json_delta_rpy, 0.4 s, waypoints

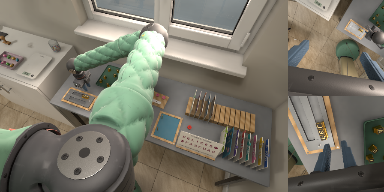R 654 116 858, 0 0 -100, 96 -29 0, 23. L 678 426 1415, 0 0 -100, 0 -100 0, 110. Base. Camera 46 -337 1783, 51 7 -85, 7 -100 -4

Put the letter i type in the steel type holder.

{"right": {"position": {"x": 57.0, "y": -128.6, "z": -17.1}, "rotation": {"roll": 0.1, "pitch": 0.1, "yaw": 2.1}}, "left": {"position": {"x": -0.1, "y": -0.8, "z": 0.4}, "rotation": {"roll": 0.1, "pitch": 0.0, "yaw": 0.0}}}
